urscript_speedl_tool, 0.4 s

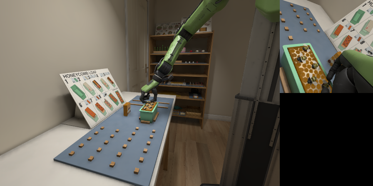R 50 252 740, 3 100 7, -97 4 -25, 10, tips 18 29 106, 17 65 108, 6 43 74, -10 40 66. Base. Camera 330, 0 25 97, 100 1 0

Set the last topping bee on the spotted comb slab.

speedl(in_tool([-0.028, 0.002, -0.067, 0.07, 0.00, 0.27]), a=5)
rq_move(212)
set_thumb([-0.003, -0.013, 0.000])
set_index([-0.003, 0.011, -0.002])
set_middle([0.000, 0.000, 0.000])
set_ring([0.000, 0.000, 0.000])
set_base([0.000, 0.000, 0.000])
